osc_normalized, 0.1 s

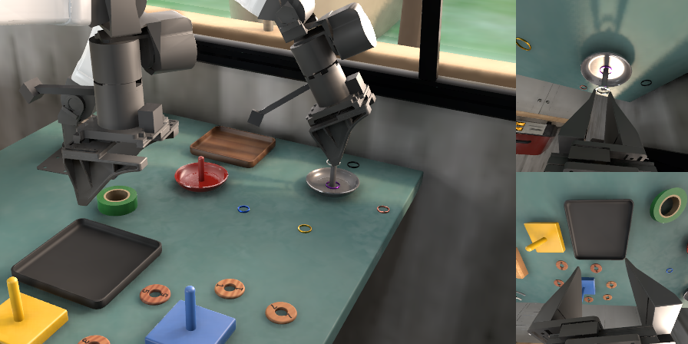R 276 -6 128, 4 -5 -100, -5 100 -5, 75. L 528 308 61, 50 0 -87, -2 100 -1, 22. Camera 699 -675 563, -26 84 -48, 95 30 2

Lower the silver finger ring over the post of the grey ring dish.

[0.000, 0.000, 0.000, 0.000, 0.000, 0.000, -1.00, 0.001, 0.000, -0.041, -0.005, 0.005, -0.001, 0.48]
